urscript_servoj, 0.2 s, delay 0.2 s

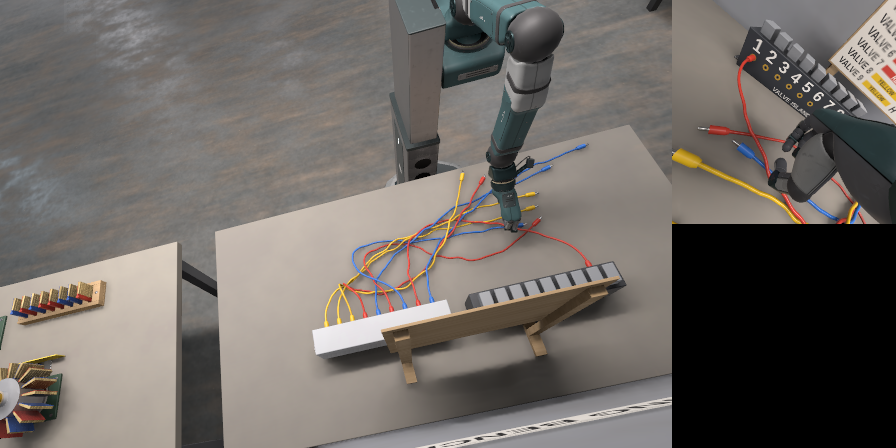R joints 91 61 121 -38 6, 74 -456 871, 6 0 -100, -9 -100 0, 5, tips 18 32 107, 18 62 108, 6 44 74. Torso joints 817. Base. Camera -331 -909 2004, -9 45 -89, 97 -16 -18
servoj([1.5805, 1.0609, 2.1090, -0.6719, 0.0972])
rq_move(241)
set_thumb([0.018, 0.032, 0.107])
set_index([0.018, 0.062, 0.108])
set_middle([0.006, 0.044, 0.074])
set_torso([0.817])
set_base([0.000, 0.000, 0.0000])

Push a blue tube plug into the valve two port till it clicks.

servoj([1.5504, 1.0889, 2.0905, -0.6851, 0.1323])
rq_move(230)
set_thumb([0.018, 0.030, 0.107])
set_index([0.018, 0.064, 0.108])
set_base([0.000, 0.000, 0.0001])
